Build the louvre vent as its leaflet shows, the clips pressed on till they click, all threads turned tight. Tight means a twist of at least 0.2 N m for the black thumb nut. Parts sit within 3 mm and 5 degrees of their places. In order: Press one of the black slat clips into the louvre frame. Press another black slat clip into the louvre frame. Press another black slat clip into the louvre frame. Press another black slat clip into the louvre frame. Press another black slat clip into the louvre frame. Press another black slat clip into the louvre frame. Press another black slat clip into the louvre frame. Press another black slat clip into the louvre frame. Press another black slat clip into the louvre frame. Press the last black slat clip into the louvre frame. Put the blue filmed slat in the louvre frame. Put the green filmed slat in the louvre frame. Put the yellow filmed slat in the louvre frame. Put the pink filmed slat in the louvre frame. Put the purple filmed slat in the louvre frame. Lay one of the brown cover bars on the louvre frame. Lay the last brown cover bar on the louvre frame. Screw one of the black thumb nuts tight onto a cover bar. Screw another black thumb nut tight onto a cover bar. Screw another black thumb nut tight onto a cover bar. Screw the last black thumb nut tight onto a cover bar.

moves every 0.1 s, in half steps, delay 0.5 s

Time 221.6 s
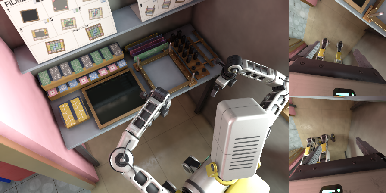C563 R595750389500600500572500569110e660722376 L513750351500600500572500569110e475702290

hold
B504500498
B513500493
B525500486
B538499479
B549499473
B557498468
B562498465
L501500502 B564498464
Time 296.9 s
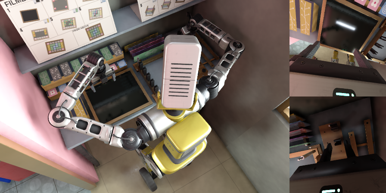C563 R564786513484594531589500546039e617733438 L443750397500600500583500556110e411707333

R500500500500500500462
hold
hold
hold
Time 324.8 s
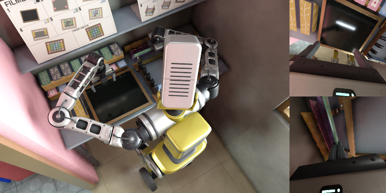C563 R509783486482593533543537418003e588740450 L443750397500600500583500556110e411707333

R544482417469500483500
R553500402471500484500
R557510396474500485500e531496491
R557512396474500485500e535494489
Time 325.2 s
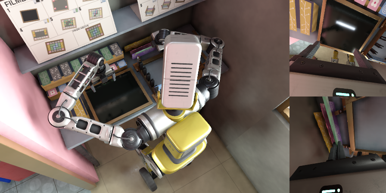C563 R512771481478588541542547422003e594737449 L443750397500600500583500556110e411707333

R554514400475500487500
R551516408477500488500
R537520431483500490500
R522520460489500494500
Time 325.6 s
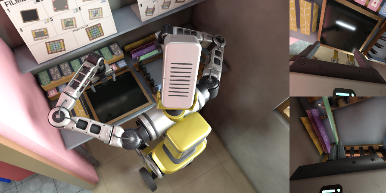C563 R519765467487596524545527415003e596733449 L443750397500600500583500556110e411707333

R509512481
hold
hold
R500500500
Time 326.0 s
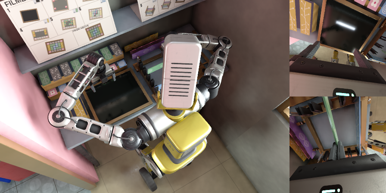C563 R531768446496600507547508412003e603733446 L443750397500600500583500556110e411707333

R500502500
R500514500497498499500
R500526500
R501532502
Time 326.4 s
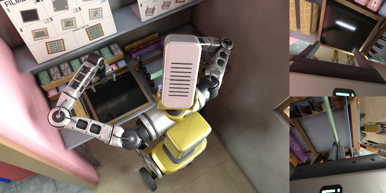C563 R535771438500600501547501412003e604734445 L443750397500600500583500556110e411707333

R501534502
R500538500
R500542500
R500540500
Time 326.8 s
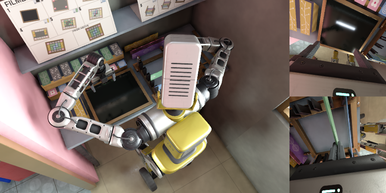C563 R535772438500600500548500412003e605734445 L443750397500600500583500556110e411707333

R500534500
R500526500
R500520500
hold
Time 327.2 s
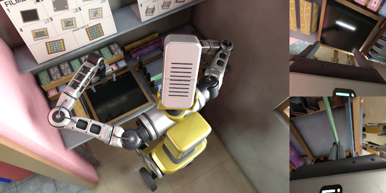C563 R535780438500600499548499412003e606737444 L443750397500600500583500556110e411707333

hold
hold
R500506500500500500516
hold
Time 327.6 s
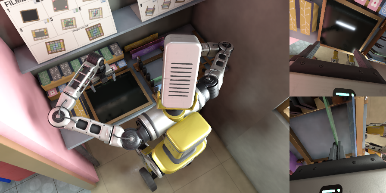C563 R535788438500600500548500412003e606739444 L443750397500600500583500556110e411707333

hold
hold
hold
hold
R500478500
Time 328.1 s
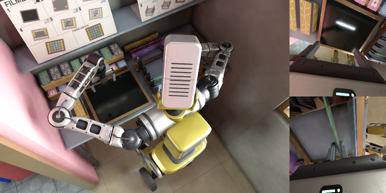C563 R535789438500600500548500412020e607740443 L443750397500600500583500556110e411707333

R500454500
R495426504
R490412511
R471424534505500502500
R452450560511500504500e457480521
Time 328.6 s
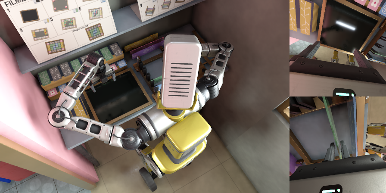C563 R535789438500600500548500412019e607740443 L443750397500600500583500556110e411707333

R438490578514500507500
R432522584514500507500
R433540586514500507500
R433544586515500509500
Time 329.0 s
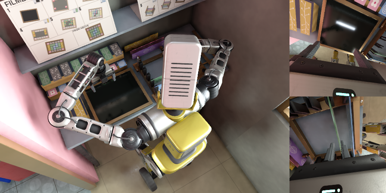C563 R534778439500600500548500412019e604736445 L443750397500600500583500556110e411707333

R433542586515500509500
R433540586517500508500
R431536587517500510500
R431532587517500510500
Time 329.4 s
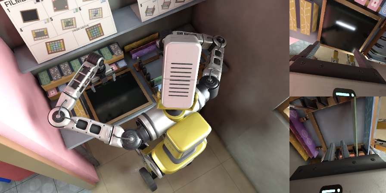C563 R522771454496600508547509412019e594734449 L443750397500600500583500556110e411707333

R431528587517500508500
R429522588517500508500
R431516587517500508500
R437510580515500509500
